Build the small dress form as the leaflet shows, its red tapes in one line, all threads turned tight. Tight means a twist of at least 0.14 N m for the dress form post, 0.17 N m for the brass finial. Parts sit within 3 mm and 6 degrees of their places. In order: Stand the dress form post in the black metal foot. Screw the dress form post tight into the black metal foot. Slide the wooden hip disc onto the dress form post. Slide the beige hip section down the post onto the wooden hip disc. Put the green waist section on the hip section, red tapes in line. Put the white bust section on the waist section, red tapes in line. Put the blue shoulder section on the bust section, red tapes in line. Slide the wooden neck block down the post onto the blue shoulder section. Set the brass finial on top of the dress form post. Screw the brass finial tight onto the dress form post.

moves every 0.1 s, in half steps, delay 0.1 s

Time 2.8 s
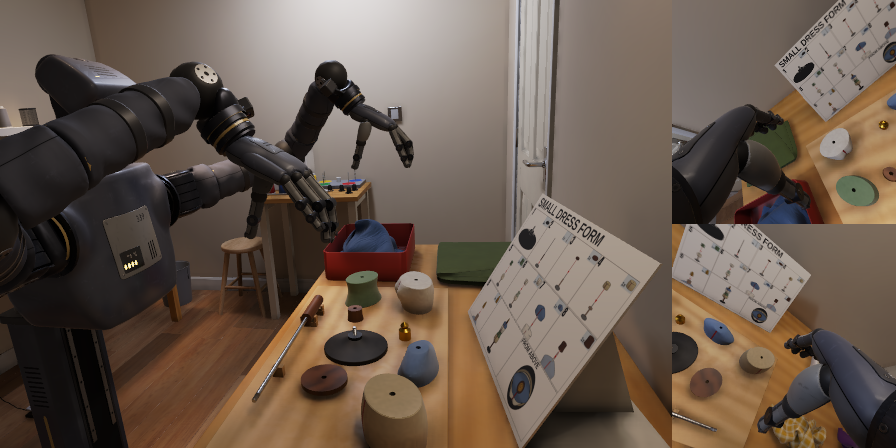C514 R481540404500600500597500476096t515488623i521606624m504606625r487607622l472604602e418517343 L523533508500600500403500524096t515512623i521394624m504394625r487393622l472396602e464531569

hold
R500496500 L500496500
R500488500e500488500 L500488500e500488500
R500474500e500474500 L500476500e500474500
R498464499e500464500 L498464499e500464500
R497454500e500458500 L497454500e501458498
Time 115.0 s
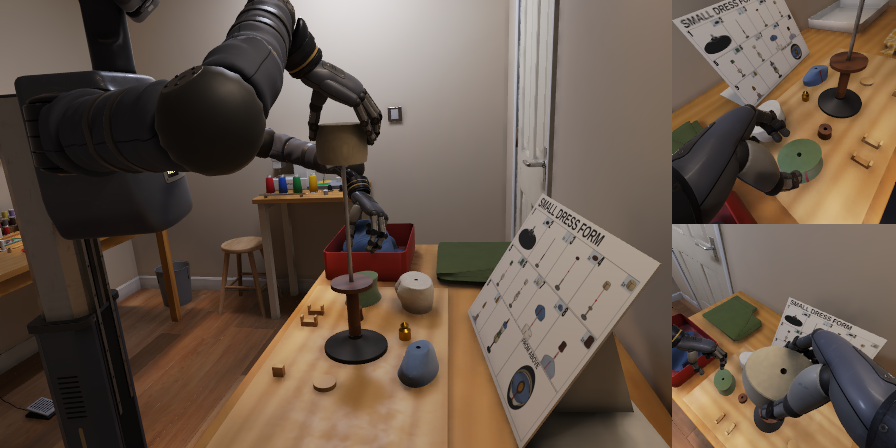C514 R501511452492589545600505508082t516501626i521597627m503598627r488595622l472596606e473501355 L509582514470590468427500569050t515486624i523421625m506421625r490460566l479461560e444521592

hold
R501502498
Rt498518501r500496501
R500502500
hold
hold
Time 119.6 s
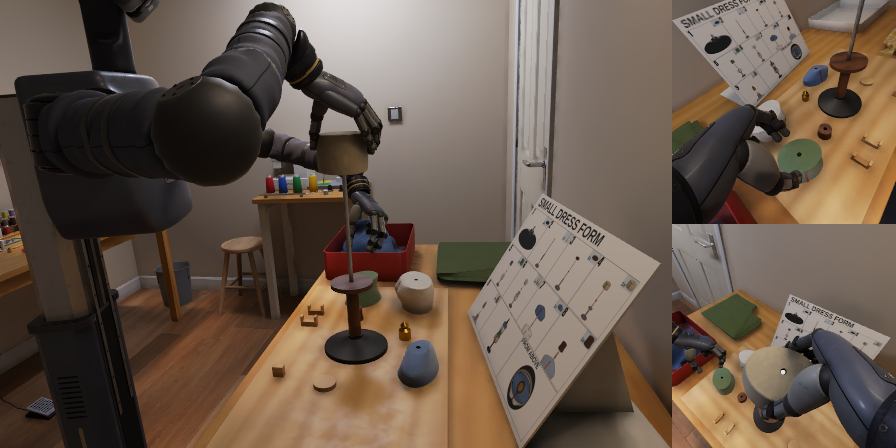C514 R501515452492589545600505508082t515501626i521597627m504598627r488595622l472596606e472503354 L509582514470590468427500569050t515486624i523421625m506421625r490460566l479461560e444521592

hold
R500502500t500518500m501492500r500497500
hold
R501502498
hold
R501502498
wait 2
R501498498
hold
R500498500
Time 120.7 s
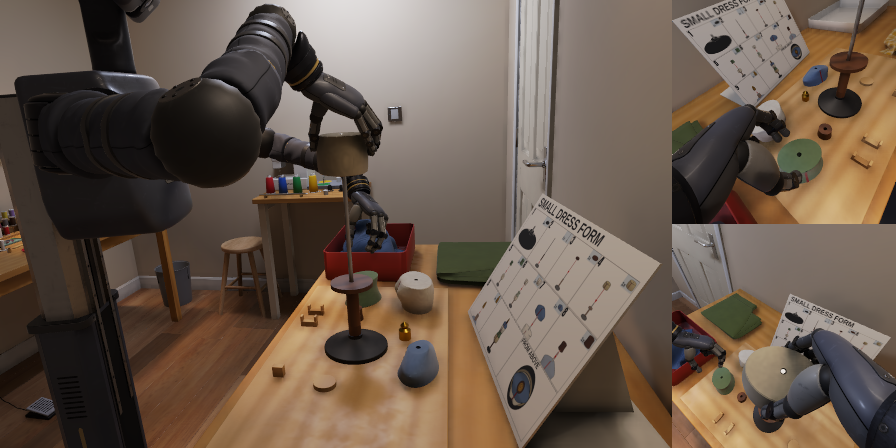C514 R501515452492589545600505508082t516501625i521597627m504598626r488595622l472596606e472503354 L509582514470590468427500569050t515486624i523421625m506421625r490460566l479461560e444521592

R499496502
R499498502
R500500500
R500502500m500492500r501496501
R500504500
R500506500
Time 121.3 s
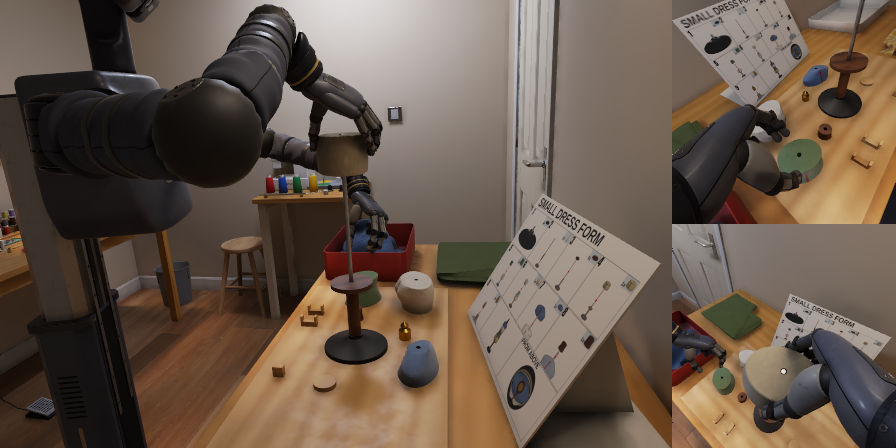C514 R501515452492589545600505508082t515501625i521597627m504598626r488596622l472596606e472504354 L509582514470590468427500569050t515486624i523421625m506421625r490460566l479461560e444521592

hold
R500502500
R500502500498500499500
R500504500
R500502500500500497500r500497500
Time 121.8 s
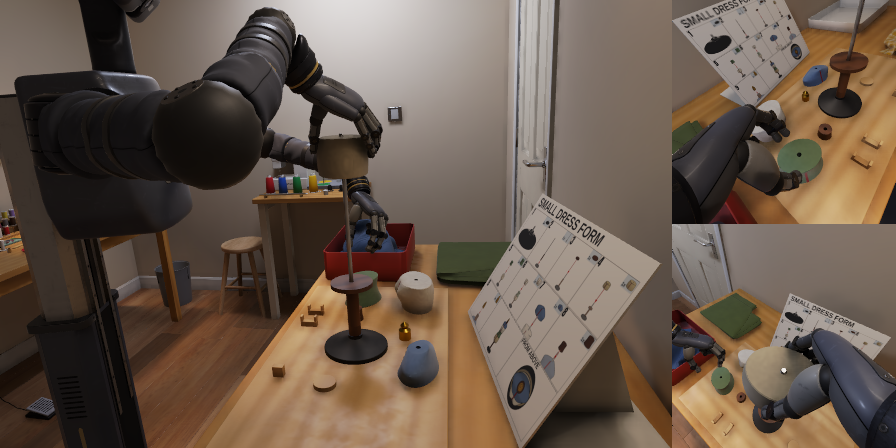C514 R501517452493589544600504508082t515501625i521597627m504598626r488596622l472596606e472504354 L509582514470590468427500569050t515486624i523421625m506421625r490460566l479461560e444521592

R500502500500500497500
R500502500
R500504500
R500504500
R500504500
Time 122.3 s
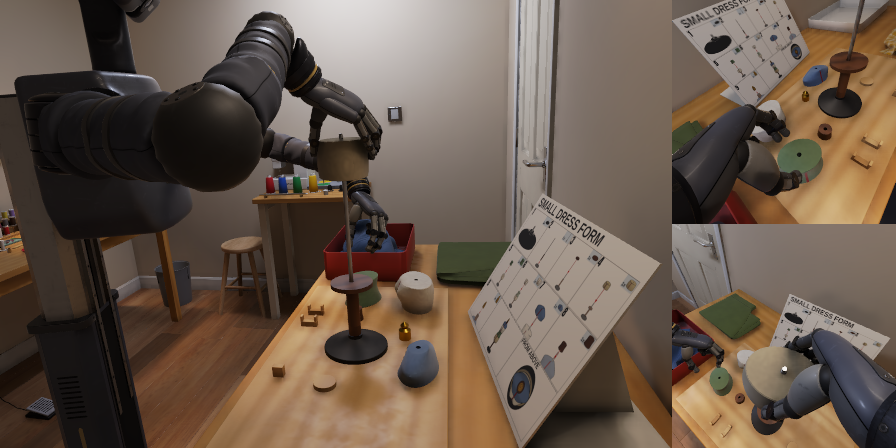C514 R501518452494590544600503508082t515501625i521597627m504598626r488596622l472596606e472505354 L509582514470590468427500569050t515486624i523421625m506421625r490460566l479461560e444521592

R500504500
hold
R500502500
R500504500
R500504500
